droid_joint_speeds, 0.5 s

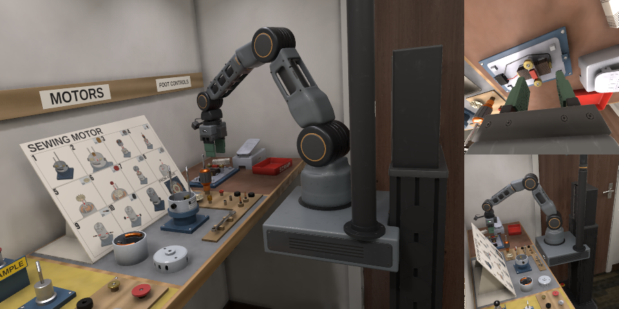R joints 18 22 101 0 56 -10, 491 -144 952, 1 -1 -100, -14 -99 1, 48. Torso joints 452. Base. Camera -159 949 1230, 46 -86 -23, -89 -45 -10

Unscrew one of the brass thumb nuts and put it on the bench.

[-0.07, 0.01, 0.00, -0.01, -0.01, -0.17, 0.49, 0.000, 0.000, 0.000, 0.000]
